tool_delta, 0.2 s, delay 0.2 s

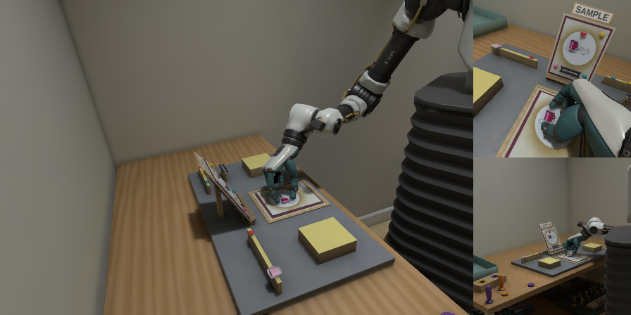R 88 444 613, 12 91 -40, -95 -2 -32, 17, tips 15 25 124, 15 69 125, 6 44 67, -10 41 60, -21 40 54. Base. Camera 484, -4 46 89, 100 9 0

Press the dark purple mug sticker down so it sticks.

R502499494501500500501t500500500i500500500m500499505r499500503l500499504 B500500500
